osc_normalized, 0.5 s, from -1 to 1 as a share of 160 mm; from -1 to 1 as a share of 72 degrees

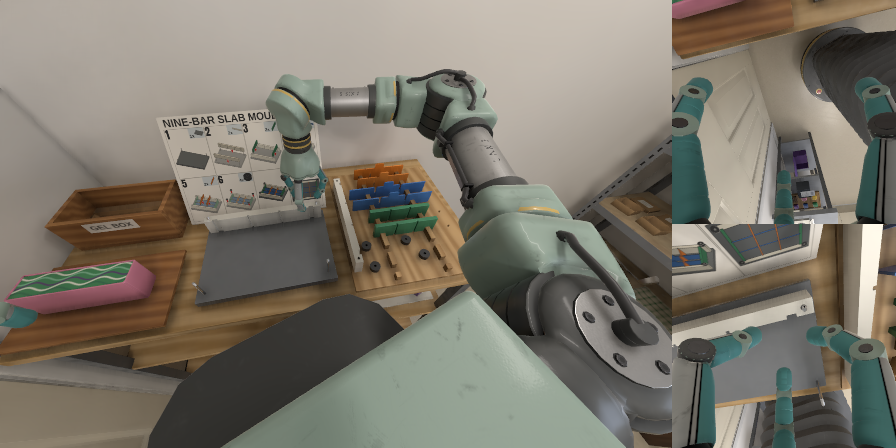R 516 -169 124, -1 1 -100, -88 -47 0, 51, tips 0 -34 147, 29 17 147, -29 17 147. L 314 303 299, 0 0 -100, 0 -100 0, 142, tips 0 82 147, 71 -41 147, -71 -41 147. Base. Head -28 50. Camera 93 -36 541, 56 -30 -77, -47 -88 0

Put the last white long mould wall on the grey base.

[-0.162, -0.304, -0.003, 0.000, -0.005, 0.285, 0.28, 0.000, 0.000, 0.000, 0.000, 0.000, 0.000, 0.000, 0.000, 0.000, 0.000, -0.002, 0.000, 0.000, 0.000, 0.000, -1.00, 0.000, 0.000, 0.000, 0.000, 0.000, 0.000, 0.000, 0.000, 0.000, 0.000, 0.000, 0.000, 0.000, 0.000]
